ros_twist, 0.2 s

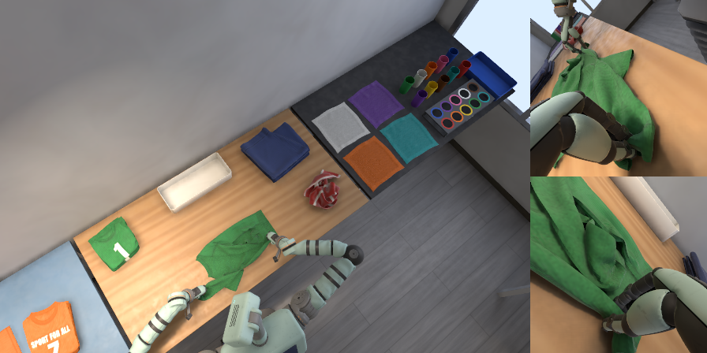R 486 -283 793, 1 0 -100, 99 15 0, 1, tips 13 34 105, 17 48 105, 4 47 105. L 432 133 794, 0 -1 -100, -16 99 -1, 0, tips 12 -31 106, 19 -41 105, 3 -41 105. Base. Camera 167 56 2662, 31 -24 -92, -50 -86 5

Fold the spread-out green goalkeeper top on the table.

right_twist: {linear: {x: 0.000, y: 0.000, z: 0.000}, angular: {x: 0.00, y: 0.00, z: 0.00}}
right_gripper: {position: 0.000}
right_thumb: {thumb_x: 0.000, thumb_y: 0.000, thumb_z: 0.000}
right_index: {index_x: 0.000, index_y: 0.000, index_z: 0.000}
right_middle: {middle_x: 0.000, middle_y: 0.000, middle_z: 0.000}
left_twist: {linear: {x: 0.000, y: 0.000, z: 0.000}, angular: {x: 0.00, y: 0.00, z: 0.00}}
left_gripper: {position: 0.000}
left_thumb: {thumb_x: 0.003, thumb_y: -0.019, thumb_z: -0.017}
left_index: {index_x: -0.002, index_y: 0.012, index_z: -0.011}
left_middle: {middle_x: 0.000, middle_y: 0.006, middle_z: -0.003}
cmd_vel: {linear: {x: 0.000, y: 0.000}, angular: {z: 0.00}}
